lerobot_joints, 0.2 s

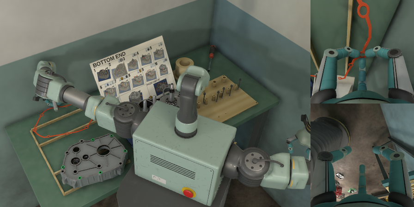R joints 108 75 -109 127 -120 105 -68, 360 -366 189, 0 0 -100, -7 -100 0, 60, tips 0 -38 147, 32 19 147, -33 19 146. L joints 96 89 -131 54 -88 74 41, 250 766 40, 0 0 -100, -20 98 0, 14, tips 0 16 132, 12 -8 132, -13 -7 132. Torso joints 355. Base. Camera -647 -227 1295, 64 32 -70, 45 -89 0
{"right_j1.pos": 108.5, "right_j2.pos": 75.2, "right_j3.pos": -108.6, "right_j4.pos": 126.7, "right_j5.pos": -119.9, "right_j6.pos": 104.7, "right_j7.pos": -68.4, "right_grip.pos": 42, "right_thumb_x.pos": 0.0, "right_thumb_y.pos": -38.1, "right_thumb_z.pos": 146.7, "right_index_x.pos": 32.5, "right_index_y.pos": 18.9, "right_index_z.pos": 146.9, "right_middle_x.pos": -33.0, "right_middle_y.pos": 19.0, "right_middle_z.pos": 146.3, "left_j1.pos": 95.7, "left_j2.pos": 88.7, "left_j3.pos": -130.5, "left_j4.pos": 53.9, "left_j5.pos": -87.8, "left_j6.pos": 73.6, "left_j7.pos": 40.6, "left_grip.pos": 10, "left_thumb_x.pos": 0.0, "left_thumb_y.pos": 16.1, "left_thumb_z.pos": 132.2, "left_index_x.pos": 12.5, "left_index_y.pos": -7.5, "left_index_z.pos": 132.1, "left_middle_x.pos": -12.9, "left_middle_y.pos": -7.4, "left_middle_z.pos": 132.2, "t1.pos": 355.0, "forward.pos": 0.0, "left.pos": 0.0, "turn_left.pos": 0.0}

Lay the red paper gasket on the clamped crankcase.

{"right_j1.pos": 108.4, "right_j2.pos": 75.2, "right_j3.pos": -108.6, "right_j4.pos": 126.6, "right_j5.pos": -119.8, "right_j6.pos": 104.6, "right_j7.pos": -68.4, "right_grip.pos": 42, "right_thumb_x.pos": 0.0, "right_thumb_y.pos": -37.5, "right_thumb_z.pos": 146.6, "right_index_x.pos": 32.6, "right_index_y.pos": 19.0, "right_index_z.pos": 146.8, "right_middle_x.pos": -33.2, "right_middle_y.pos": 19.2, "right_middle_z.pos": 146.3, "left_j1.pos": 97.9, "left_j2.pos": 90.2, "left_j3.pos": -128.8, "left_j4.pos": 55.7, "left_j5.pos": -92.6, "left_j6.pos": 76.5, "left_j7.pos": 41.4, "left_grip.pos": 0, "left_thumb_x.pos": 0.0, "left_thumb_y.pos": 14.2, "left_thumb_z.pos": 131.2, "left_index_x.pos": 9.2, "left_index_y.pos": -5.8, "left_index_z.pos": 130.1, "left_middle_x.pos": -9.6, "left_middle_y.pos": -5.8, "left_middle_z.pos": 129.7, "t1.pos": 355.0, "forward.pos": 0.0, "left.pos": -0.1, "turn_left.pos": 0.0}
